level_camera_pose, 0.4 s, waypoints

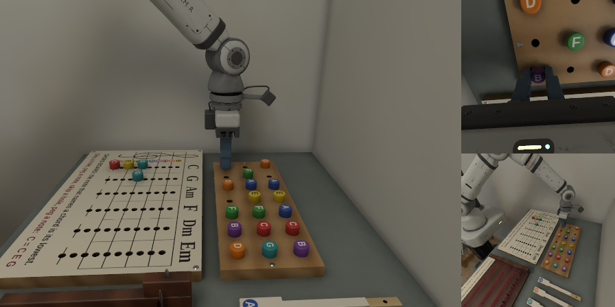R -6 290 685, 0 100 0, 7 0 -100, 21. Camera 305, 1 37 93, 100 -2 0
R499572421500600500507500400021

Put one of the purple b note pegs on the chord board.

R494563419500600500507500400012
